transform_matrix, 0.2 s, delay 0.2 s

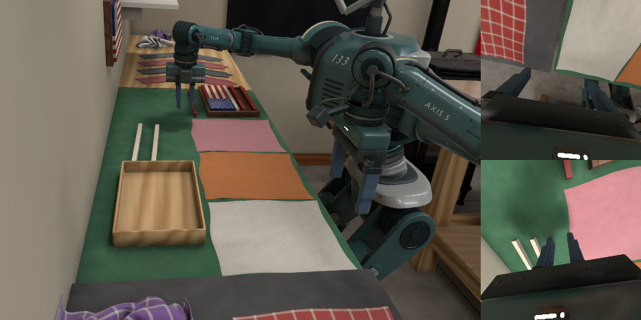R 450 -264 78, -1 -1 -100, -100 2 1, 25. L 219 420 172, 0 0 -100, 0 -100 0, 110. Base. Camera 538 1061 535, -18 -89 -43, -98 16 8
right matrix: -0.020 -1.000 -0.008 0.450 -1.000 0.020 -0.013 -0.264 0.013 0.008 -1.000 0.078; gripper: 0.025
left matrix: 1.000 0.000 0.004 0.219 0.000 -1.000 -0.003 0.420 0.004 0.003 -1.000 0.172; gripper: 0.110
base: 0.000 0.000 0.000

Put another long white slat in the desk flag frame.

right matrix: -0.029 -1.000 -0.003 0.492 -1.000 0.029 -0.002 -0.195 0.002 0.003 -1.000 0.077
